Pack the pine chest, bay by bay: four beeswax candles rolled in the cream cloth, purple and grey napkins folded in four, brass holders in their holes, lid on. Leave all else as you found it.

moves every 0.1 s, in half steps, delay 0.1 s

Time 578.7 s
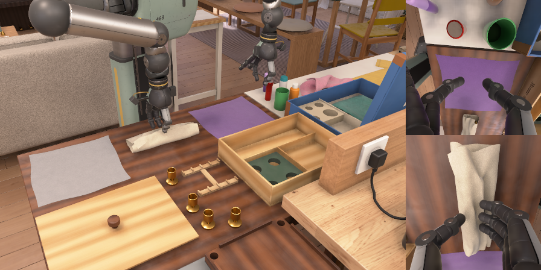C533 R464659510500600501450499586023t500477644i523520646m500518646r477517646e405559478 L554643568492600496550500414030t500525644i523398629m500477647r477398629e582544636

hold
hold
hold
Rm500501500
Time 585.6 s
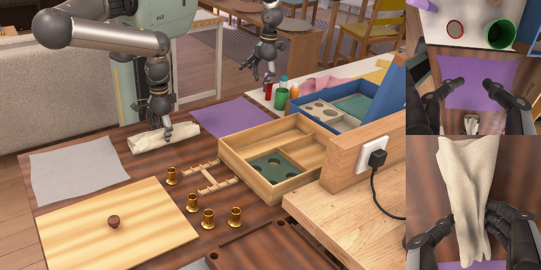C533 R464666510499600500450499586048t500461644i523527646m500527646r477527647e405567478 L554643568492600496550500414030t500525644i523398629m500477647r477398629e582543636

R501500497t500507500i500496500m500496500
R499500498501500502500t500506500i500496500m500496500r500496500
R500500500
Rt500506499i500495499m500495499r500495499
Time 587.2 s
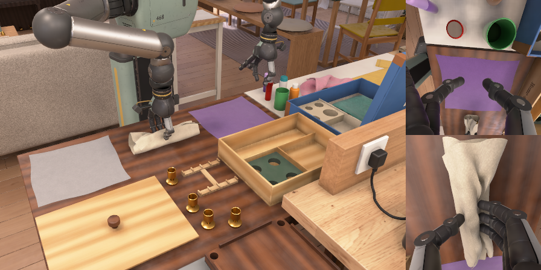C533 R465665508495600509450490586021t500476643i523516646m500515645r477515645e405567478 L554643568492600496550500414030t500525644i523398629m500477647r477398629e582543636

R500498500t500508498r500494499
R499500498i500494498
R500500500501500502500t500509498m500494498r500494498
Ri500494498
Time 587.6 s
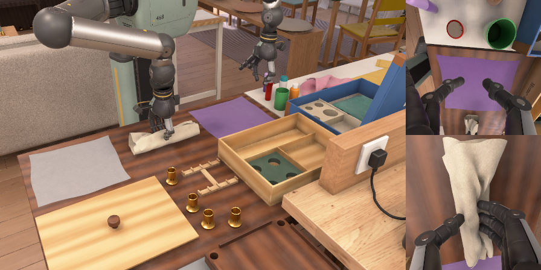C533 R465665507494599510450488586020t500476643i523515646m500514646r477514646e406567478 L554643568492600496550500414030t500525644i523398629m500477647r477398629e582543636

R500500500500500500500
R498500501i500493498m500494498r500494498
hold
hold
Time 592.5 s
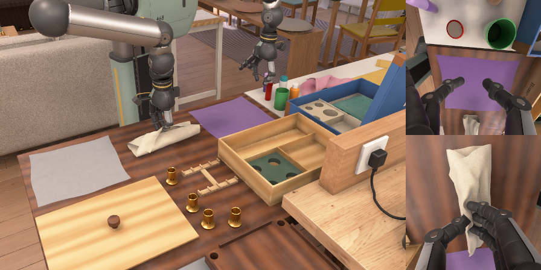C533 R466657506496600507450492586000t500489643i523498644m500505647r477497644e405560478 L554643568492600496550500414030t500525644i523398629m500477647r477398629e582544636

R504504494506500504500
R504504494506500504500r500499500
R504504494505500502500
R504504494504500503500
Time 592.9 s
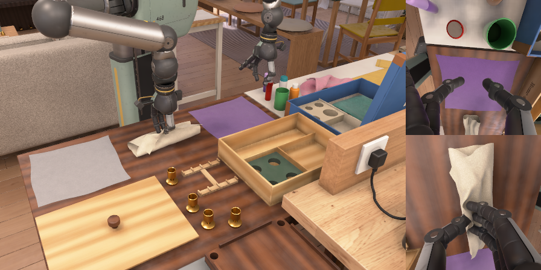C533 R467658504493599512451486586000t500489643i523498645m500505647r477497644e407560478 L554643568492600496550500414030t500525644i523398629m500477647r477398629e582544636

R503502496504500503500t500507497i500499500m500491497
hold
R500500500
hold
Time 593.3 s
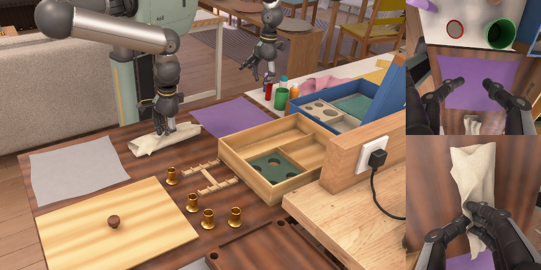C533 R468659503491598515451483585000t500489643i523497645m500504647r477496644e408561478 L554643568492600496550500414030t500525644i523398629m500477647r477398629e582544636

hold
R500498500
R503498496t500497500i500511503m500503500r500511503
R504498494t500475503i500533505m500521502r500534505
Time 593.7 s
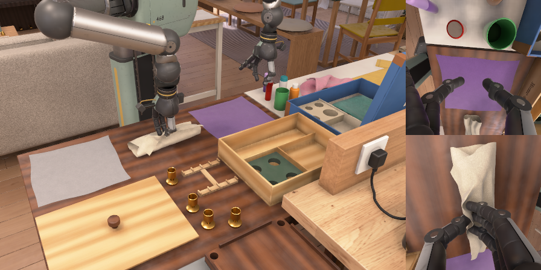C533 R468659503491599515451483585000t500489643i523497645m500504648r477496644e408561478 L554643568492600496550500414030t500525644i523398629m500477647r477398629e582544636

R504496495t500461502i500547503m500544500r500547503
R503496496t500464502i500546500m500540500r500546500
R503496496t500471499
R501496497i500517497m500517497r500517497
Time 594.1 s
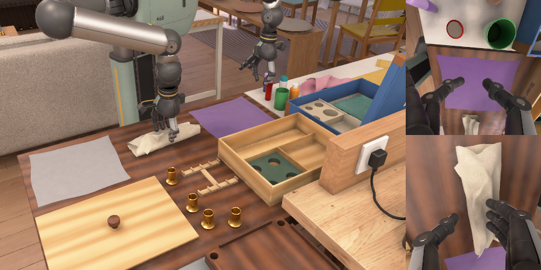C533 R469659501491599515451483585059t500461647i523537649m500537649r477537649e409561478 L554643568492600496550500414030t500525644i523398629m500477647r477398629e582544636

R500496500
R498494501497500499500r500504499
R499490503
R499490503496500497500
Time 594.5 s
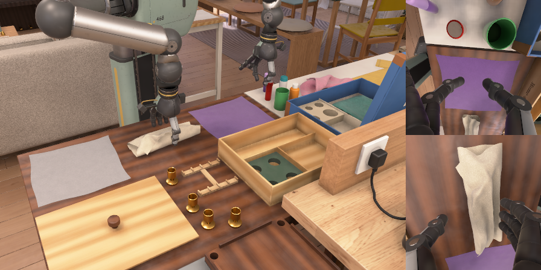C533 R469658500492599514451483585090t500445645i523553647m500553647r477553646e409560478 L554643568492600496550500414030t500525644i523398629m500477647r477398629e582544636

R499490503496500497500
R499490503496500497500e501488502
R499490503496500497500e504484503
R496492506495500498500e501484502
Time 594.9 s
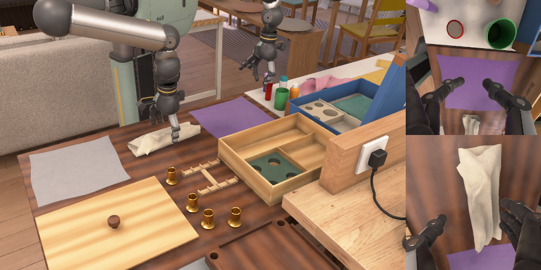C533 R469657501493599512450486586092t500445645i523554646m500554646r477554646e407559478 L554643568492600496550500414030t500525644i523398629m500477647r477398629e582544636

R496494509495500498500e501486502
R494496510496500497500
R494498510496500497500
R494500510
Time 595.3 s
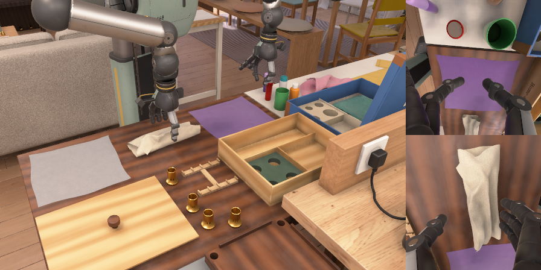C533 R468655502495600509450490586092t500444645i523554646m500554646r477554646e407556479 L554643568492600496550500414030t500525644i523398629m500477647r477398629e582544636

R494500510497500499500
R496500509496500497500
R496500509496500497500
R494500510496500497500
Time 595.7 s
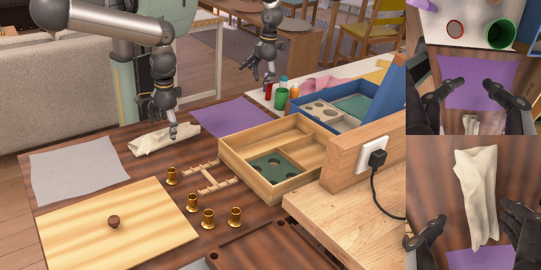C533 R468656503497600506450493586092t500444645i523554646m500554646r477554646e406556479 L554643568492600496550500414030t500525644i523398629m500477647r477398629e582544636

R494500510
R494500510497500499500
R494500510496500497500
R495500512496500497500
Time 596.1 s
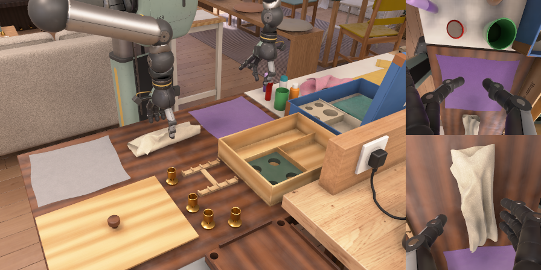C533 R466656505498600504450495587092t500444645i523554646m500554646r477554646e405557479 L554643568492600496550500414030t500525644i523398629m500477647r477398629e582544636

R495500512496500497500
R496500509
R495500507497500499500
R496500506497500499500
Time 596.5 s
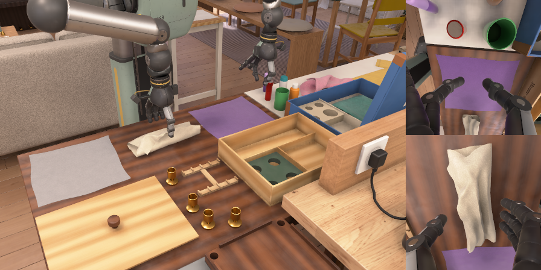C533 R465656507500600502450498587092t500444645i523554646m500554646r477554646e404557479 L554643568492600496550500414030t500525644i523398629m500477647r477398629e582544636

R498498505497500499500
hold
hold
hold
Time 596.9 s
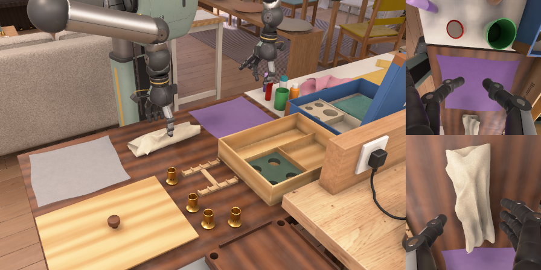C533 R465656507500600500450500587092t500444645i523554646m500554646r477554646e404557479 L554643568492600496550500414030t500525644i523398629m500477647r477398629e582544636

R498502501
R499504503
R499512503
R499518503
R497524504
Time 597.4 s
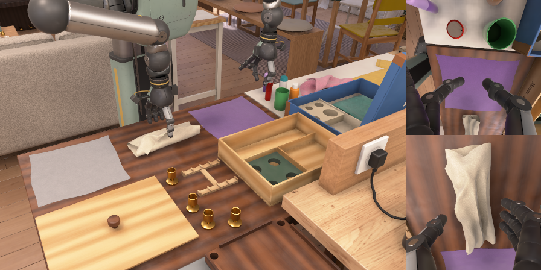C533 R465658507500600500450500587092t500444645i523554646m500554646r477554646e405558479 L554643568492600496550500414030t500525644i523398629m500477647r477398629e582544636

R497528504500502500500
R499528503
R499524503e513508498
R499518503
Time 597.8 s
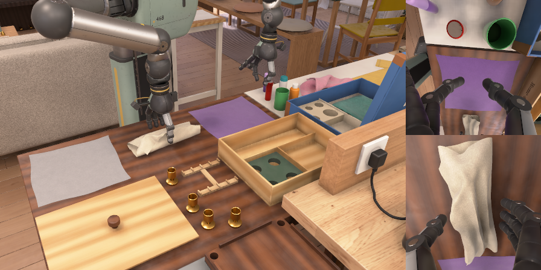C533 R465664508500600500451500587092t500444645i523554646m500554646r477554646e406561478 L554643568492600496550500414030t500525644i523398629m500477647r477398629e582544636

R499516503500502500500
R499512503
R499510503
R499508503
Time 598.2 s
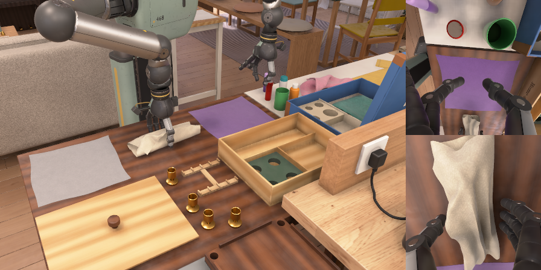C533 R465668508500600500452500587092t500444645i523554646m500554646r477554646e408563478 L554643568492600496550500414030t500525644i523398629m500477647r477398629e582544636

R499508503
R498506501
R498504501
R499502503
